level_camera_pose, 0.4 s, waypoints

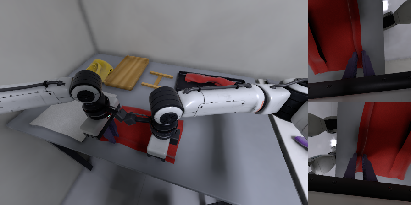R 23 454 168, 0 100 0, 29 0 96, 17. L -157 454 226, 0 100 0, -30 0 -95, 15. Base. Head 0 48. Camera 467, 0 74 67, 100 0 0
R506614292500600500529500596017 L461614307500600500470500405015 B500500500 E500500

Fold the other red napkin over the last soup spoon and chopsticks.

R506614292500600500529500596009 L461614307500600500470500405009
